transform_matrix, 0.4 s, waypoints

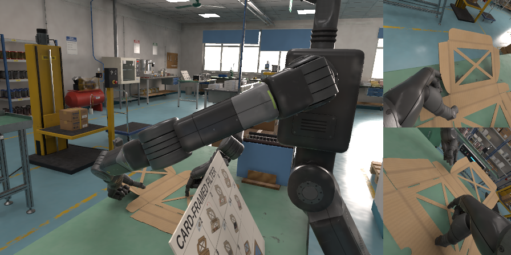R 341 -21 15, 1 0 -100, 97 25 1, 56, tips 14 -2 125, 15 94 126, 6 43 74, -10 40 66, -21 39 59. L 546 106 46, -39 -71 -58, -89 13 44, 47, tips 16 -5 122, 15 -92 125, 6 -43 75, -10 -40 66, -21 -39 59. Base. Camera -6 856 502, 40 -89 -23, -91 -41 4
right matrix: -0.252 0.968 0.007 0.341 0.968 0.252 0.001 -0.021 -0.001 0.007 -1.000 0.015; gripper: 0.056; thumb: 0.014 -0.002 0.125; index: 0.015 0.094 0.126; middle: 0.006 0.043 0.074; ring: -0.010 0.040 0.066; little: -0.021 0.039 0.059
left matrix: 0.238 -0.887 -0.395 0.546 -0.692 0.130 -0.710 0.106 0.681 0.443 -0.583 0.046; gripper: 0.047; thumb: 0.016 -0.005 0.122; index: 0.015 -0.092 0.125; middle: 0.006 -0.043 0.075; ring: -0.010 -0.040 0.066; little: -0.021 -0.039 0.059
base: 0.000 0.000 0.000

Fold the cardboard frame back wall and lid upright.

right matrix: -0.250 0.968 0.001 0.338 0.968 0.250 -0.004 -0.022 -0.004 0.000 -1.000 0.003; gripper: 0.035; thumb: 0.016 0.019 0.125; index: 0.016 0.072 0.126; middle: 0.006 0.044 0.069; ring: -0.010 0.040 0.061; little: -0.020 0.039 0.055
left matrix: 0.052 -0.849 -0.526 0.527 -0.674 0.359 -0.645 0.116 0.737 0.388 -0.554 0.062; gripper: 0.057; thumb: 0.016 0.003 0.125; index: 0.017 -0.096 0.127; little: -0.022 -0.039 0.059
